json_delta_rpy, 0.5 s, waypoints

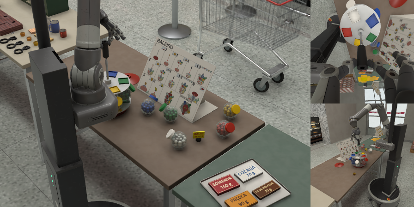R 288 368 401, 12 -41 -90, 98 16 6, 24, tips 0 -25 176, 30 94 176, 0 22 178, -30 95 176. Base. Camera -460 -1587 1493, 38 72 -58, 88 -47 -1

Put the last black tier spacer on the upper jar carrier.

{"arm": {"position": {"x": -0.4, "y": -0.7, "z": -79.9}, "rotation": {"roll": 0.1, "pitch": 0.0, "yaw": 0.0}, "grip": 0.06, "thumb": {"thumb_x": 0.0, "thumb_y": 14.6, "thumb_z": -5.5}, "index": {"index_x": 0.0, "index_y": 0.1, "index_z": -0.1}, "middle": {"middle_x": 0.0, "middle_y": -22.0, "middle_z": -8.6}, "ring": {"ring_x": 0.0, "ring_y": -0.3, "ring_z": 0.1}}}
